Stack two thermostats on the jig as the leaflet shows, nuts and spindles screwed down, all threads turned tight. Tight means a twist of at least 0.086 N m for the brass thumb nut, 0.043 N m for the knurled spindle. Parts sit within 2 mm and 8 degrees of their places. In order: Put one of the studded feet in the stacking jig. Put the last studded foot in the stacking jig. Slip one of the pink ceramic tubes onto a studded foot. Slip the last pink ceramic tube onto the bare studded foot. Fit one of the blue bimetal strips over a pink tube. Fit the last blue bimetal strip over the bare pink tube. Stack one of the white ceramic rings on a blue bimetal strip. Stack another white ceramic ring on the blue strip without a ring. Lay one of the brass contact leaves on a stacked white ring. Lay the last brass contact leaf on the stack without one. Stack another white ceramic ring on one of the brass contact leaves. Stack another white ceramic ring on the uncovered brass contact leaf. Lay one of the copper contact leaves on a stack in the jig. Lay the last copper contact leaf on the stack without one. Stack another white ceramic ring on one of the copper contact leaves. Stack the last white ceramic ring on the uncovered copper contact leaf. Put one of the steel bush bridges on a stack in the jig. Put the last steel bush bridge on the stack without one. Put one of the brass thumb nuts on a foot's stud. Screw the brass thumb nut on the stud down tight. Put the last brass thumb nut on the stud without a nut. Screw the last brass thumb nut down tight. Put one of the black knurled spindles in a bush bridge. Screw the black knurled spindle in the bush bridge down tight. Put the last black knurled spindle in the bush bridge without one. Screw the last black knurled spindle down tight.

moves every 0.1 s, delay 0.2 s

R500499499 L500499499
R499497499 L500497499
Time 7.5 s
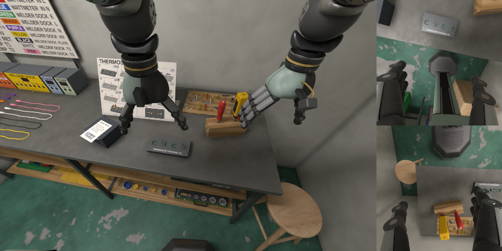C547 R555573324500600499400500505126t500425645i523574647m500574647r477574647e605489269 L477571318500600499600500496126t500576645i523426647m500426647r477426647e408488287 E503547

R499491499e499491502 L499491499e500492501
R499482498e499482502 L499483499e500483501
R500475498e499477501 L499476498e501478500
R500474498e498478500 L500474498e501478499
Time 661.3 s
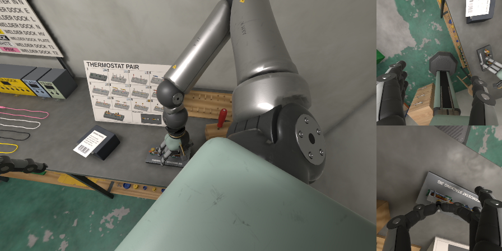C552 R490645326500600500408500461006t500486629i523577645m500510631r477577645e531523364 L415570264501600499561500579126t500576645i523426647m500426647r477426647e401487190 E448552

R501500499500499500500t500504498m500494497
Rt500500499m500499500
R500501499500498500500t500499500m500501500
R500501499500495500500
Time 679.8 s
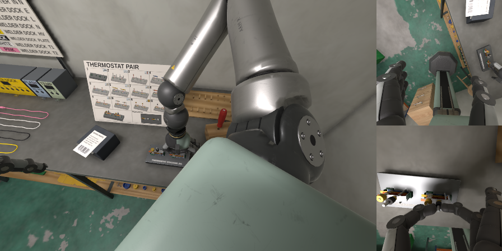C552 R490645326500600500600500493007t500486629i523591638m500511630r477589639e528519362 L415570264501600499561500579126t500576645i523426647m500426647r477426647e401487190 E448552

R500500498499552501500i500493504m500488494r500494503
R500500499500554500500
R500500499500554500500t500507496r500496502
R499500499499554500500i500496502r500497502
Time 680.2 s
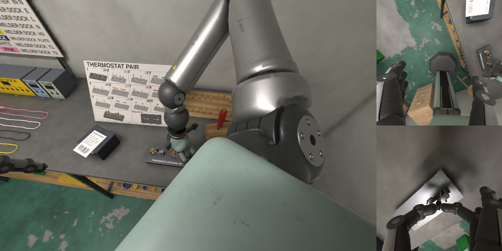C552 R490645326499600500564500423007t500486629i523584642m500510631r477582643e529520362 L415570264501600499561500579126t500576645i523426647m500426647r477426647e401487190 E448552

R499500499499553500500
R500500499499554500500
R500500499500553500500e500506502
R500500499500554500500i500498501r500499500
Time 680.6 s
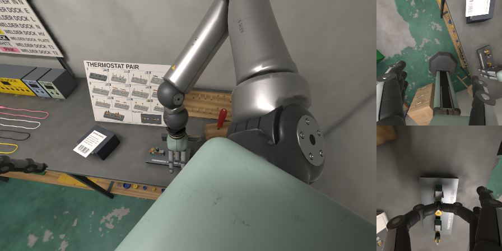C552 R490645326500600500489500401007t500486629i523580644m500510631r477579645e529521363 L415570264501600499561500579126t500576645i523426647m500426647r477426647e401487190 E448552

R500500499499553501500
R500500499499551501500
R500500499500536500500
R500500499500519500500
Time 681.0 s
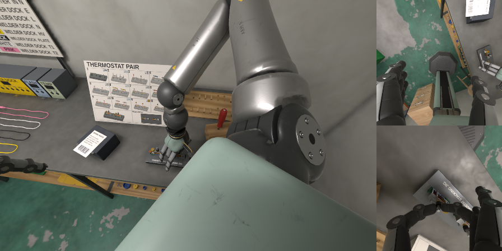C552 R490645326500600500421500439007t500486629i523579645m500510631r477578645e530522363 L415570264501600499561500579126t500576645i523426647m500426647r477426647e401487190 E448552

R500500499500507500500
hold
hold
R501500499t500505497m500491495
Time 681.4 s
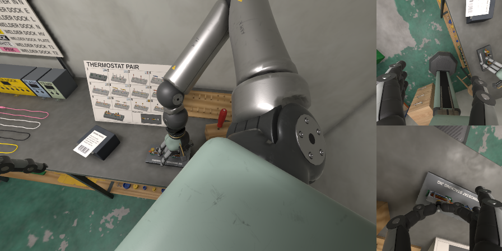C552 R490645326500600500408500462007t500486629i523578645m500510631r477578645e530523363 L415570264501600499561500579126t500576645i523426647m500426647r477426647e401487190 E448552

Rt500502499m500497498
R501500499500497500500t500499500m500501500
R501500499500495500500
R500499499500490500500t500498500m500501500
R500499499500482500500t500498500m500502500
R501500499501467500500t500496500i500502499m500504500r500502499
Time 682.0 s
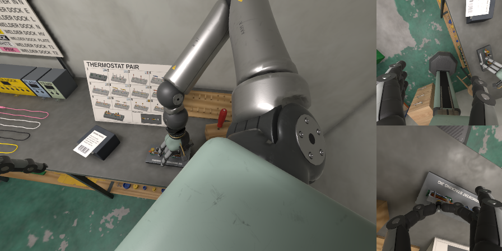C552 R490645326500600500409500459008t500486629i523578645m500511631r477578645e530523363 L415570264501600499561500579126t500576645i523426647m500426647r477426647e401487190 E448552

R501500499501455500500i500513493m500505500r500512494
R500499498501449500500t500498500i500517490r500517491
R500499499501448500500i500517489r500516490e499500500
R501499499501447500500r500512491
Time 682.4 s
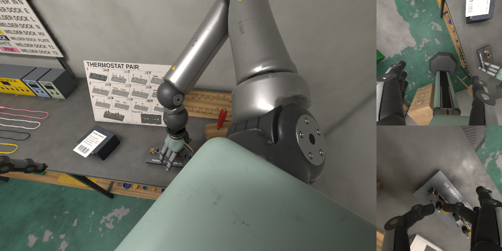C552 R490646326500600500437500422015t500482629i523582643m500515631r477581643e529522363 L415570264501600499561500579126t500576645i523426647m500426647r477426647e401487190 E448552

R501499499501447500500i500507494r500508493
R501499499501447499500i500505496r500506495
R501499499501448499500
R500499499501448500500
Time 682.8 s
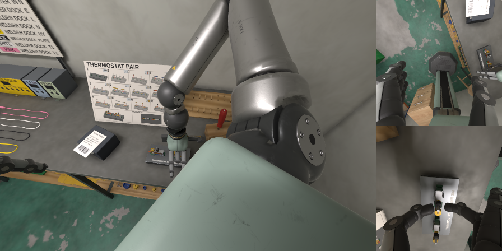C552 R490645326499600500512500401017t500482628i523599633m500517631r477599632e529521363 L415570264501600499561500579126t500576645i523426647m500426647r477426647e401487190 E448552

R500499499500447500500i500501499
R501499500500448500500e500500499
R501500500501447500500
R501500499501446500500
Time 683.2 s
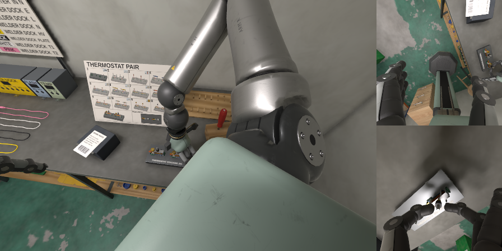C552 R490645326500600500578500438018t500482629i523602630m500517631r477602629e528520362 L415570264501600499561500579126t500576645i523426647m500426647r477426647e401487190 E448552

R500499499501448500500
R500499499501448500500
R500499499501448500500e498500499
R500499499501447499500
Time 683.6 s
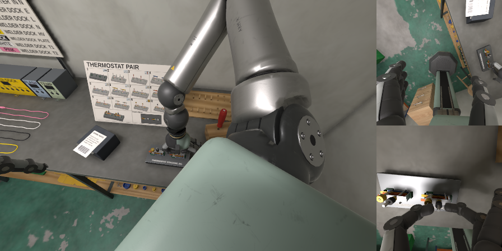C552 R490646326500600500599500513018t500482629i523602629m500517631r477602629e527519362 L415570264501600499561500579126t500576645i523426647m500426647r477426647e401487190 E448552

R501499499501447499500
R500499499501447500500
R500499499500448500500
R500499499500447500500
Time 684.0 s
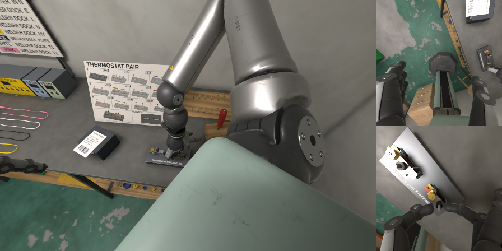C552 R490645326500600500560500580018t500482629i523602629m500517631r477602629e526517361 L415570264501600499561500579126t500576645i523426647m500426647r477426647e401487190 E448552

R500499499501451500500
R500499499501465500500
R500500499500483500500
R500500499500494500500
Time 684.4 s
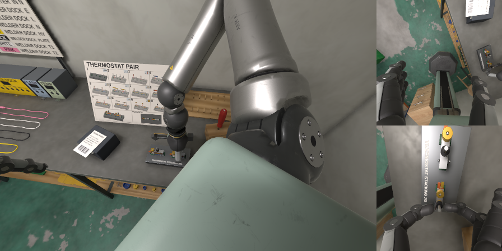C552 R490645326500600500487500599018t500482629i523602629m500517631r477602629e525516360 L415570264501600499561500579126t500576645i523426647m500426647r477426647e401487190 E448552

R501499499
hold
hold
R501500499500501500500t500502500m500498500
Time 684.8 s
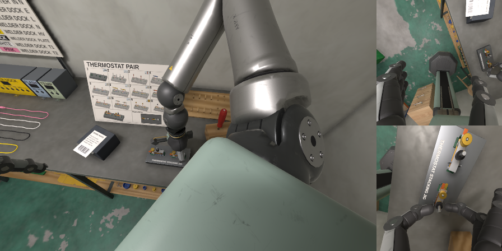C552 R490645326500600500471500596018t500482629i523602629m500517631r477602629e524516360 L415570264501600499561500579126t500576645i523426647m500426647r477426647e401487190 E448552

R500500499500502500500t500505500m500495500
R500499499500505500500m500495500
R500499499500511500500m500495500
R501499499500526500500t500503501m500495500
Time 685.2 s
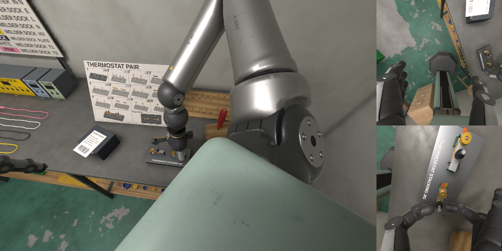C552 R490646326500600500472500596014t500483629i523602629m500515631r477602629e525516360 L415570264501600499561500579126t500576645i523426647m500426647r477426647e401487190 E448552

R501499499500541500500t500503500m500498500
R501499499499547500500t500500499m500497498e505506503
R501500498499549501500t500501498i500496503m500494496r500496503
R501500499500549501500i500494505r500494505
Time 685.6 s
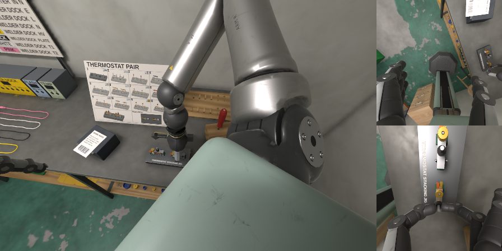C552 R490645327500600500510500600007t500486629i523602629m500511632r477602629e525516360 L415570264501600499561500579126t500576645i523426647m500426647r477426647e401487190 E448552

R501500499500549500500t500503498i500494505r500494505
R500500498499550500500t500504498i500494504m500494497r500495504
R500500498499549500500i500494505m500493497r500494505
R500500498500550500500t500505498i500493504m500492497r500493505
